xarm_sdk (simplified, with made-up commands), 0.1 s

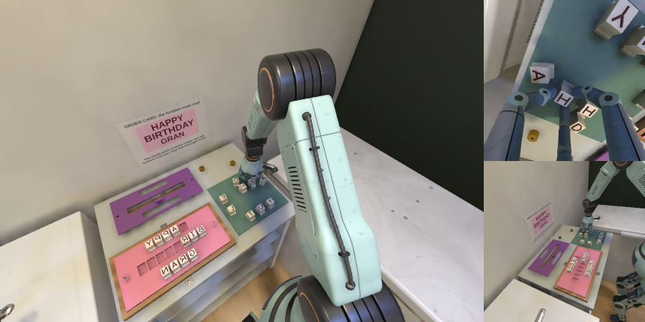R 445 -167 858, 0 -1 -100, 0 100 -1, 29, tips 0 -22 146, 20 11 146, -20 11 146. Base. Camera 37 165 1544, 56 -39 -73, -57 -82 0
arm.set_servo_cartesian([445.4, -167.0, 857.7, -179.6, 0.2, -179.9])
arm.set_gripper_position(174)
arm.move_thumb(0.0, -22.2, 146.3)
arm.move_index(19.6, 11.2, 146.0)
arm.move_middle(-19.8, 11.5, 146.5)
base.move(0.0, 0.0, 0.0)

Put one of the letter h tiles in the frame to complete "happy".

arm.set_servo_cartesian([445.6, -167.1, 855.1, -179.6, 0.2, -179.9])
arm.set_gripper_position(153)
arm.move_thumb(0.0, -21.1, 146.3)
arm.move_index(18.3, 10.3, 146.0)
arm.move_middle(-18.0, 10.7, 146.4)
